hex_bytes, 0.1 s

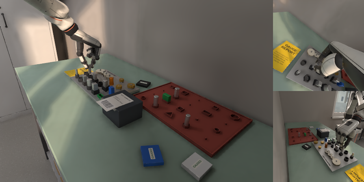R -240 300 855, -1 100 -1, 78 1 63, 0, tips 22 51 176, 23 78 178, 9 64 89, -14 61 79, -31 59 72. Base. Camera 394, 2 46 89, 100 -3 0

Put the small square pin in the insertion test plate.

800800800800800800FFF800800800800800800800800800800800800800800800800800800
